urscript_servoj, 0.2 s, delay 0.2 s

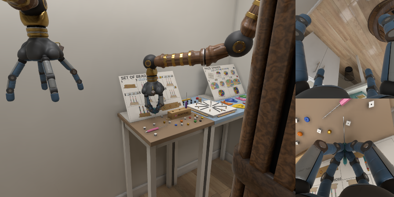R joints -10 23 -38 66 8 -87 23, 591 74 877, 4 -9 -99, 93 36 1, 10, tips 0 -16 177, 15 0 177, 1 14 177, -14 -1 178. L joints 107 61 -106 114 57 -89 117, 419 572 1090, 0 0 -100, 26 -97 0, 195, tips 0 110 179, 110 0 179, 0 -110 179, -110 0 179. Torso joints 658. Base. Camera -261 470 1225, 89 -37 -28, -39 -92 -2
servoj([-0.1764, 0.3995, -0.6550, 1.1563, 0.1435, -1.5123, 0.4051]) # right
rq_move(242) # right
set_thumb([0.000, -0.016, 0.177]) # right
set_index([0.015, 0.000, 0.177]) # right
set_middle([0.001, 0.014, 0.177]) # right
set_ring([-0.014, -0.001, 0.178]) # right
servoj([1.8661, 1.0639, -1.8569, 1.9959, 0.9926, -1.5465, 2.0474]) # left
rq_move(0) # left
set_thumb([0.000, 0.110, 0.179]) # left
set_index([0.110, 0.000, 0.179]) # left
set_middle([0.000, -0.110, 0.179]) # left
set_ring([-0.110, 0.000, 0.179]) # left
set_torso([0.658])
set_base([0.000, 0.000, 0.0000])

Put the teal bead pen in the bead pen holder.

servoj([-0.0633, 0.4052, -0.8404, 1.2267, 0.1049, -1.5816, -0.1791]) # right
rq_move(254) # right
set_thumb([0.000, -0.014, 0.176]) # right
set_index([0.012, -0.003, 0.175]) # right
set_middle([-0.003, 0.010, 0.175]) # right
set_ring([-0.010, 0.002, 0.175]) # right
servoj([1.8662, 1.0634, -1.8576, 1.9952, 0.9916, -1.5458, 2.0472]) # left
set_base([0.000, 0.000, -0.0003])
